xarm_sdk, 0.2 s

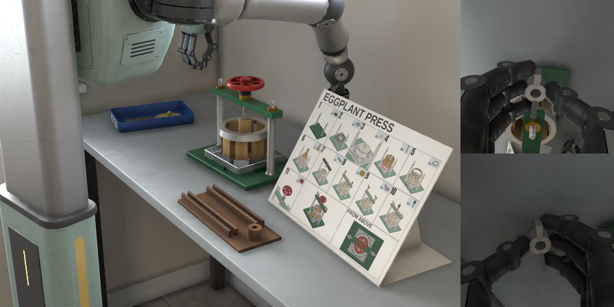R 645 -167 44, 0 -1 -100, -87 49 0, 16, tips 0 -15 143, 23 11 145, 0 19 147, -23 12 145. L 540 239 240, 1 0 -100, 99 -16 1, 16, tips 0 16 145, 23 -10 144, 0 -17 146, -23 -11 145. Base. Camera -758 -1177 780, 65 65 -39, 71 -71 0
right.set_servo_cartesian([644.9, -166.7, 43.7, -179.8, -0.3, -119.1])
right.set_gripper_position(109)
right.move_thumb(0.0, -15.2, 143.0)
right.move_index(23.0, 11.5, 144.9)
right.move_middle(0.0, 18.7, 146.8)
right.move_ring(-23.0, 11.7, 144.9)
left.set_servo_cartesian([539.5, 239.2, 239.8, 179.6, 0.1, 80.9])
left.set_gripper_position(105)
left.move_thumb(0.0, 16.0, 144.6)
left.move_index(23.0, -10.1, 144.5)
left.move_middle(0.0, -17.3, 146.4)
left.move_ring(-23.0, -10.7, 144.7)
base.move(0.0, 0.0, 0.0)

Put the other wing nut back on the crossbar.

right.set_servo_cartesian([644.7, -165.0, 64.6, -179.8, -0.2, -114.1])
right.set_gripper_position(10)
right.move_thumb(0.0, -0.2, 136.6)
right.move_index(23.0, 5.7, 142.7)
right.move_middle(0.0, 3.9, 141.7)
right.move_ring(-23.0, 5.8, 142.7)
left.set_servo_cartesian([535.4, 228.1, 243.6, 179.7, 0.1, 72.4])
left.set_gripper_position(6)
left.move_thumb(0.0, 0.3, 138.2)
left.move_index(23.0, -3.9, 141.8)
left.move_middle(0.0, -1.0, 139.9)
left.move_ring(-23.0, -4.5, 142.3)
base.move(0.0, -0.2, 0.0)
